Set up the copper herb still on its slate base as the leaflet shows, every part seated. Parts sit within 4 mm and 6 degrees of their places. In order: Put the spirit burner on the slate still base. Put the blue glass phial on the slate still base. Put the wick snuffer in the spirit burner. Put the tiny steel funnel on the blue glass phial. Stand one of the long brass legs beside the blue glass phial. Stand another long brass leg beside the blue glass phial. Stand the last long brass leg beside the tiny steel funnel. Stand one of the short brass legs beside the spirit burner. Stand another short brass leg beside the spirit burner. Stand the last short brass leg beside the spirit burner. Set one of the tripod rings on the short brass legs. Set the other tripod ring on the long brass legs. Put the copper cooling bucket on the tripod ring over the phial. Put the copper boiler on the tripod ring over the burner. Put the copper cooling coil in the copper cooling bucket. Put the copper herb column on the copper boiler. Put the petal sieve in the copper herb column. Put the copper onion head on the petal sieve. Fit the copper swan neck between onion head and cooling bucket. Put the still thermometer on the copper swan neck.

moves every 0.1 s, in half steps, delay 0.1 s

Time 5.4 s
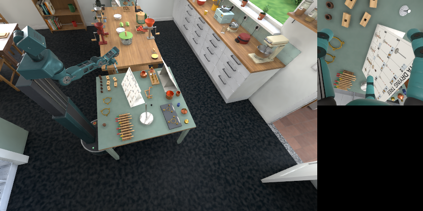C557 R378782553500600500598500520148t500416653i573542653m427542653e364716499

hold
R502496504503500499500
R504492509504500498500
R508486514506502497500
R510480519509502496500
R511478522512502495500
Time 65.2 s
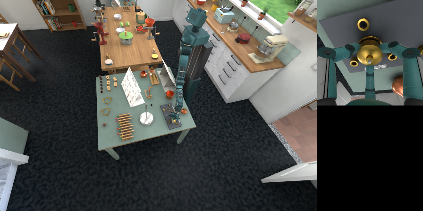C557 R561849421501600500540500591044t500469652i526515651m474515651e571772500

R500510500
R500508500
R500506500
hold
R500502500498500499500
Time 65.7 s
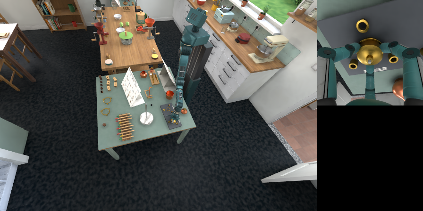C557 R561850421500600500540500591044t500469652i526515651m474515651e571772500

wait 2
Rt500519492i477487489m524486488
Rt500507498i492495497m509495497
Rt500499500i501500500m499500500
Rt500499500
Rt500498500i501501500m499501500
Rt500498500i501501500m499501500
Rt500495500i505503500m495503500
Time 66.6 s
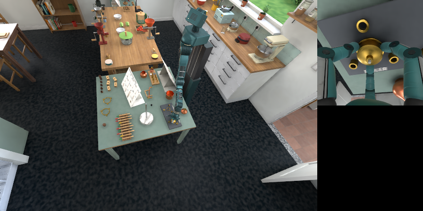C557 R561851421501600499540500591051t500465652i529517651m471517652e571772500

Rt500494500m494503500
Rt500496501i505503501
Rm498501501
Rm499501501
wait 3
R500494500
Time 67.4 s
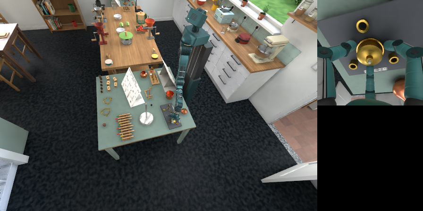C557 R561851421501600499540500591063t500460653i534520652m465520653e571772500

R500480500e500482500
R500466500e500464500
R500456500e501454498
R499458502e500456500
R499470502e501466498
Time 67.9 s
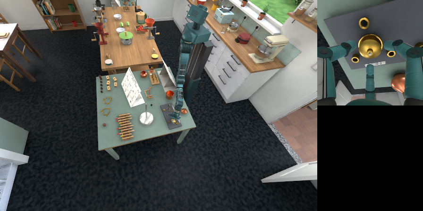C557 R561842421501600499540500591063t500460653i534520652m465520653e571765500

R500488500
R500498500
hold
hold
R504490509500498500500
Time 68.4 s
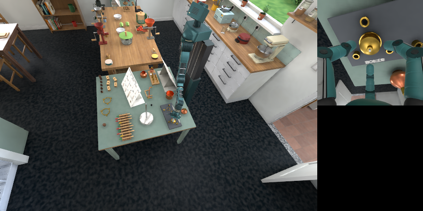C557 R561841421501600499540500591063t500460653i534520652m465520653e571762500

R507480520499496502500t500504500i498499500m503498500
R515476543499494502500t500504499i496498499m504497499
R524476564500492500500t500513496i485491495m515491495
R531484584503488499500t500502500i499499500m501499500
R534492595502488501500t500509498i490494497m511494497
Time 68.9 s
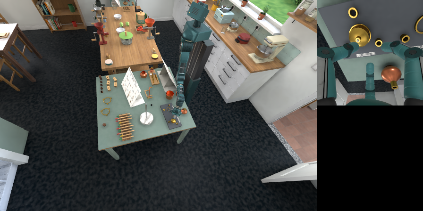C557 R566835433500600499535501594042t500470651i525514650m475514650e572767515

R535500600502488501500t500495502i506503503m495503503
R534502602500488500500
R535502600501486498500m493504502
R535500600503488499500
R535500600503488499500
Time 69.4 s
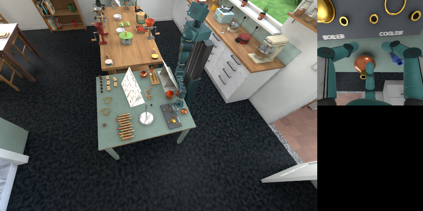C557 R576835461500600499523501597053t500465653i530518653m470518653e572769541

R534504598500488500500
R530510586500488500500
R525514569501490498500
R517516544
R508516523
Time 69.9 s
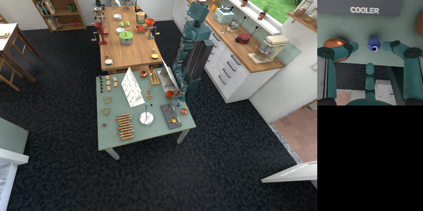C557 R582838479500600499516501599054t500465653i531518653m469518653e565766558

R503510506502500501500
hold
hold
hold
R499516502
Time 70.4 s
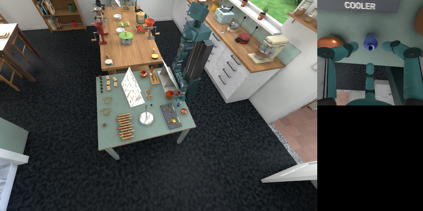C557 R582839479499600500516500599054t500465653i531518653m469518653e565766558

R497534501499498497500
R497548501
R498550499t500502500i498499500m502499500
R498546499t500506499i492496498m507496498
R500536500t500502500i498499500m502499500
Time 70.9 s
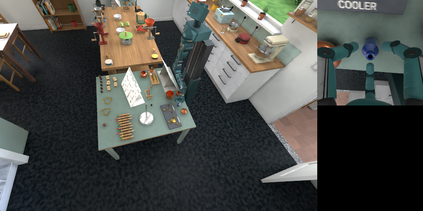C557 R582850479501600500515500599050t500467652i529517653m471517652e566767555

R500520500
hold
R499500502
Rt500503500i497498500m502499500
Rt500505500i495497500m504497500
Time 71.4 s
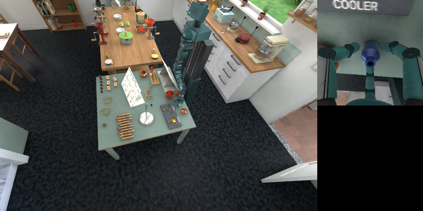C557 R582852479501600500515500599048t500468652i528516653m472516653e566767554

Rt500505500
Rt500505500i495497500m504497500
Rt500505500i496498500m504497500
Rt500503499i495497498m505497498
Rt500511496i486492493m514492494
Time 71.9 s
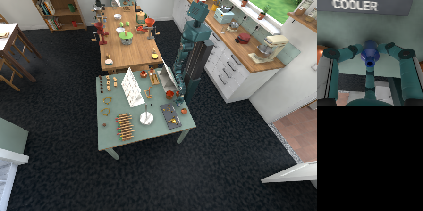C557 R582852479501600500515500599034t500475653i522513653m477513653e566767554

Rt500517492i478487487m522487488
Rt500518492i478487488
Rm521488488
Rt500517492i478487488m522487488
Rt500518492
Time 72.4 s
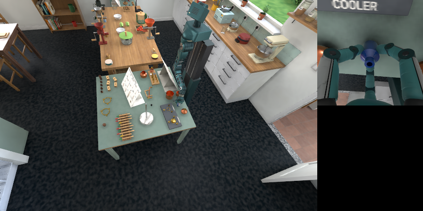C557 R582852479501600500515500599031t500476652i520512651m479512651e566767554

Rt500518491i477487487m523487487
R500498500t500519491i476486486m524486486
R498490499500502500500
R495478497500506500500t500520490i475485485
R481460489500514500500m525485485
R463446479500524500500
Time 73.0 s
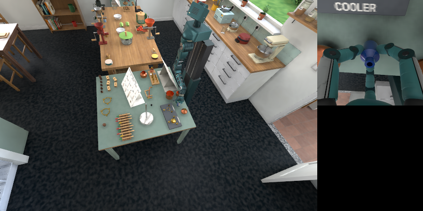C557 R580848479501600500519500598030t500477651i520512651m479512651e567767556

R439448466500532500500
R418462454502538501500
R404480446502540501500
R401492444499540502500
R407504450499536502500
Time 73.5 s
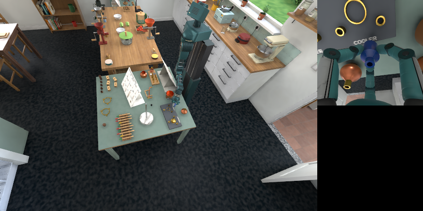C557 R560840467501600500549500587030t500477651i520512651m479512651e574769547

R419510456501530503500
R445514471501520503500
R469514485501512503500
hold
R498502499
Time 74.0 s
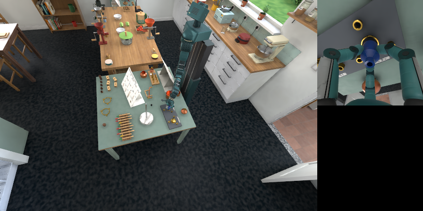C557 R547843461500600500563500578030t500477651i520512651m479512651e573770537

hold
hold
hold
R501504498498500499500
R501506498497500501500
R500508500497500501500
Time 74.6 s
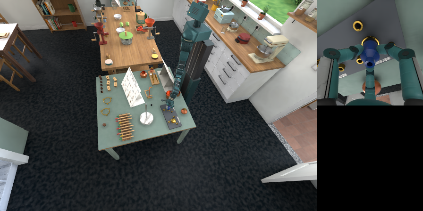C557 R548843461500600499563501578030t500477651i520512651m479512651e573770537

R501510503
R501510503
R500510500
R499510497
R500510500
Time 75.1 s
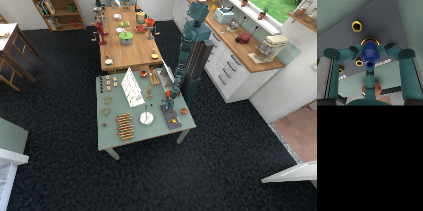C557 R548846461500600499563501578030t500477651i520512651m479512651e573770537

R500508500
R500506500
R500504500
hold
Rt500521490i474485485m526485484
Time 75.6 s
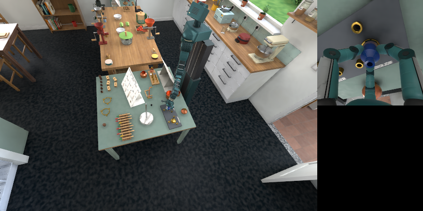C557 R548847461500600498563501578030t500477651i520512651m479512651e573770537

hold
Rt500516493i480488490m520488489
Rt500505498i493496497m507496497
Rt500499500i501500500m499500500
Rt500499500
Rt500499500i501501500m499501500
Rt500498500i502501500m498501500
Rt500495500i505503500m495503500
Rt500493500i506503500m495503500
Rt500495500
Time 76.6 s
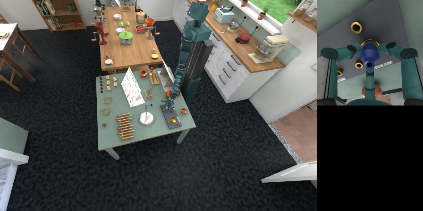C557 R548847461500600499563501578045t500469652i526515652m473516652e573770537

Rm498501501
hold
Rt500500501
R500498500i500500501
R500490500
R500480500
R498462499498502499500
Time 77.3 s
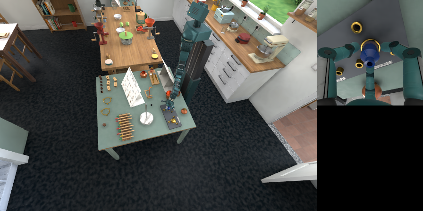C557 R548845461500600498563501578049t500468653i528516653m472516653e573770537

R495446502500504500500t500504500i497498500m503498500
R475436507500510500500t500506500i495497500m505497500
R454440513500516500500t500502500i498499500m502499500
R425456522500524500500t500508497i490494496m510494496
R406474527502528501500t500501500i498499500m502499500
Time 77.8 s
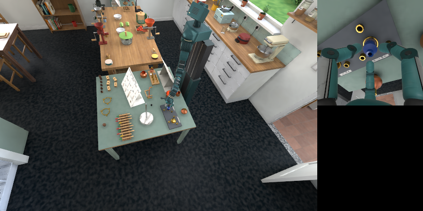C557 R541832463500600498569502572040t500472653i525514653m475514653e574770539

R393488531502530501500
R388496531502530501500
R386504532502530501500
R388510531502530501500
R395526530502530501500
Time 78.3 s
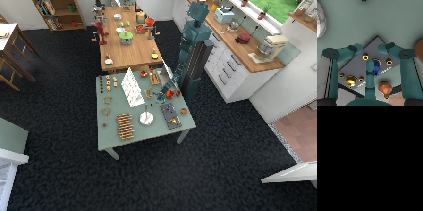C557 R514831471500600498586501551036t500473653i522513653m477513653e570770531

R405542526502530501500
R426562520502528501500
R448570514502524501500
R473560508501516503500
R490540501501508503500
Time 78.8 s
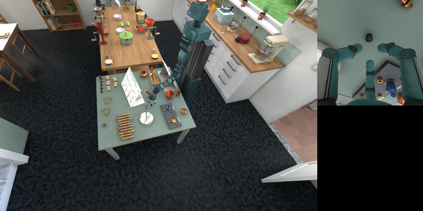C557 R494845476501600499596500529036t500473653i523513653m477513653e559768523

R500520500
R500506500
hold
hold
R500512500
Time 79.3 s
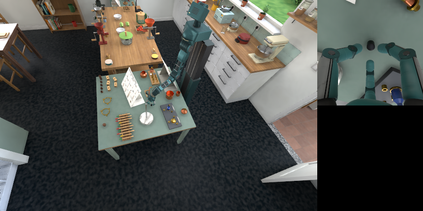C557 R494847477500600500596500528036t500473653i523513653m477513653e558768522

R503522499
R503534499
R500538500t500501500i499499500m501500500
R500534500t500505498i494496498m506497498
R500524500t500502500i499499500m502499500
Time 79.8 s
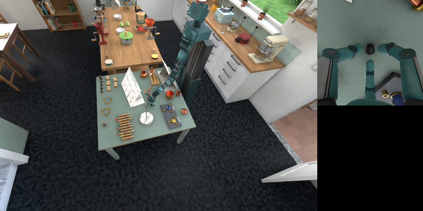C557 R494854477500600500596500528035t500474653i522513653m478513653e555767520

Rt500506498i493496497m507496497
R500504500t500499501i502501501m499501501
hold
R500500500t500503501i498499501m501499501
hold
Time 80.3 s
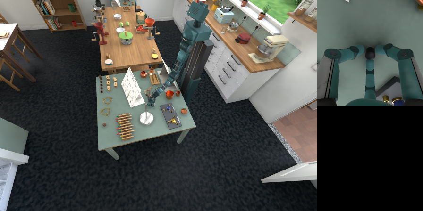C557 R495857477500600500596500528030t500476652i520511652m480511652e555766519

Rt500505500m504498500
Rt500505500i496498500m504498500
Ri497498500m504498500
Rt500503498i496498498m504498498
Rt500512494i485491491m515491491
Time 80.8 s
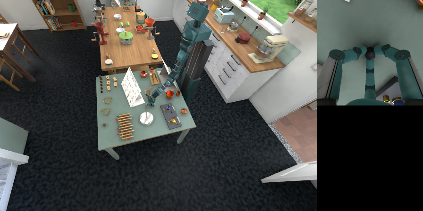C557 R494857477500600500596500528018t500483653i515509653m485509653e555766519

Rt500520488i475486482m525486482
Rt500523487i472484480m527484480
Rt500523486i472484479m528484479
hold
Ri472484479m528484479
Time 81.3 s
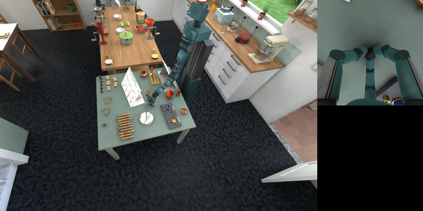C557 R494857477500600500596500528014t500485651i513508651m486508651e555766519

hold
R501496498
R504490493500498500500
R513484477500492500500
R526478455500486500500
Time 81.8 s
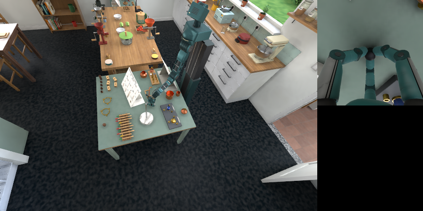C557 R496854473500600500595500531014t500485651i513508651m486508651e556767519

R538474432500478500500
R553474415500472500500
R563476409500470500500
R569476410501468498500
R574476413501468498500
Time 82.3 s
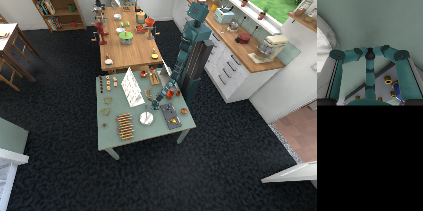C557 R511848452499600501584500554014t500485651i513508651m486508651e559766514

R579476418498468499500
R583476423498468499500
R589476428498468499500
R593478433499468497500
R595478437499468497500
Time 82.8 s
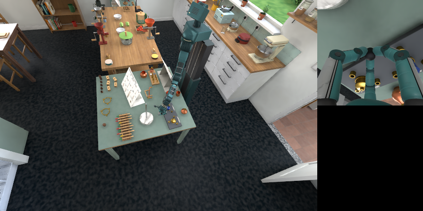C557 R533842433500600500566500575014t500485651i513508651m486508651e563765507

R599478443501468498500
R602478450500468500500
R598482457498470499500
R590488463498474499500
R569496475501480498500
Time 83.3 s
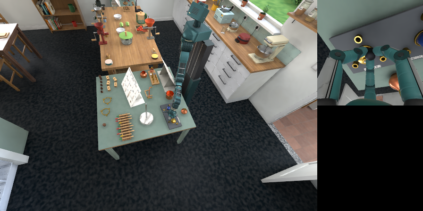C557 R557838422499600500544501590014t500485651i513508651m486508651e570763502

R542504487501488498500
R517506494499494497500
hold
R501500498
hold
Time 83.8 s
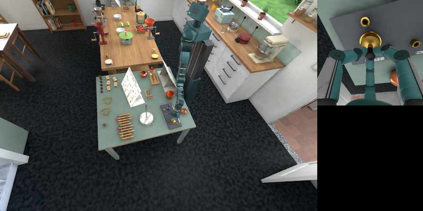C557 R561839420500600500540500591014t500485651i513508651m486508651e571762500

R500500500
R500502500
R500504500499500502500
R502508501498500503500
R501510503
R501510503501500503500
